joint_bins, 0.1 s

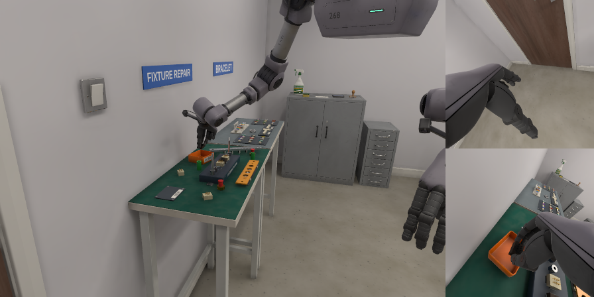R joints -17 31 82 2 -91 153, 207 -600 88, 12 -19 -97, -83 -55 0, 25, tips 14 26 124, 22 66 125, 5 66 125, -12 42 56, -28 39 51. L joints -20 22 121 13 -63 12, 381 347 206, 0 0 -100, -100 0 0, 96, tips 15 12 123, 26 -105 124, 5 -106 125, -16 -106 122, -40 -102 103. Torso joints 680. Base. Camera 924 469 476, -59 -75 -30, -79 62 1

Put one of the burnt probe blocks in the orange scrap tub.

136 128 115 131 128 136 27 128 128 128 128 128 128 128 128 128 128 128 128 128 128 128 128 128 128 128 128 128 255 128 128 128 128 128 128 128 128 128 128 128 128 128 128 128 128 128 128 128
